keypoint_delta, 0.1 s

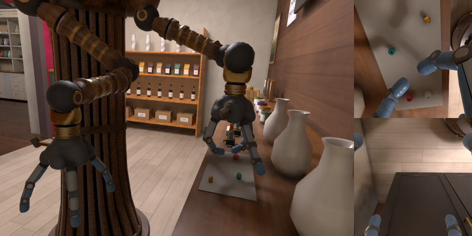R -281 372 550, 0 100 0, 87 0 49, 195, tips 0 -110 179, 109 0 179, 0 109 179, -109 0 179. L 167 252 623, -1 100 1, -94 0 -34, 26, tips 0 23 162, 143 0 160, 0 -23 163, -146 0 158. Base. Camera 1273, 1 23 97, 100 -5 0

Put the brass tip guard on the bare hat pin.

R500500500i500500500 L466517466496500496505500499t500500500i504500496m500500500 B500500500
